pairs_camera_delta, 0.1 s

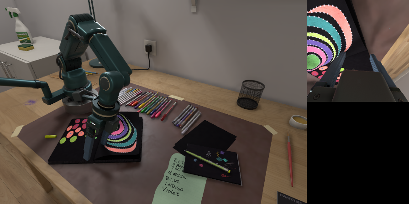R -172 138 522, -33 80 51, -40 37 -84, 64. Camera 434, -2 -83 -56

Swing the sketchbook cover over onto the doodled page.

position x=+3 y=+9 z=+4 rotation rx=-1.8 ry=-0.4 rz=+0.9 grip=+1
